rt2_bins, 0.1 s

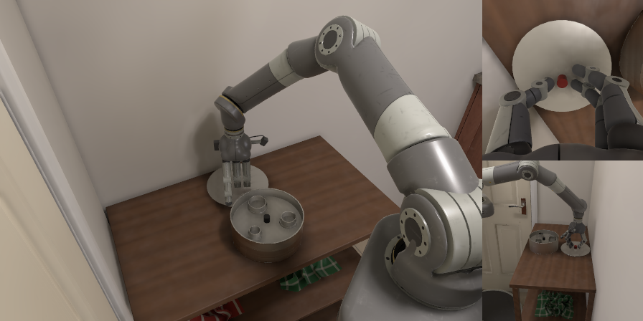R 637 -298 42, 0 1 -100, -57 82 1, 30, tips 0 -28 176, 30 25 178, 0 26 178, -30 124 157. Base. Camera 125 445 870, 42 -64 -64, -85 -52 -4

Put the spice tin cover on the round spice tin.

0 128 128 127 127 127 128 234 128 134 128 128 122 128 128 122 128 128 128 128 128 128 128
